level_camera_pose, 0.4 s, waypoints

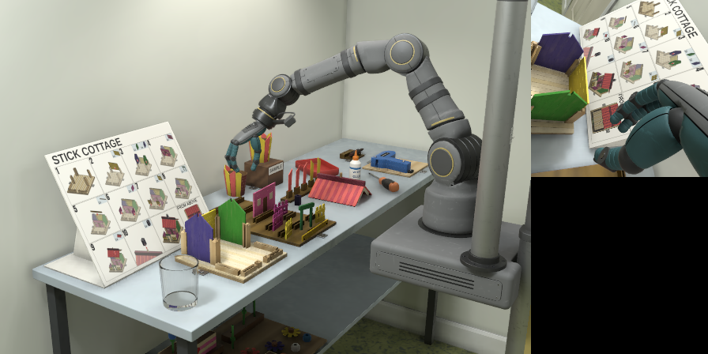R -49 479 1593, 0 100 -3, -96 -1 -28, 30, tips 13 18 105, 18 61 105, 3 61 105. Base. Camera 653, 0 30 95, 100 0 0
R488620648500600497404499472030t500500500i500500500m500500500 B500500500

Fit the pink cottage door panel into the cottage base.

R495630667500600499403500524030t500499500i500500501m500501500
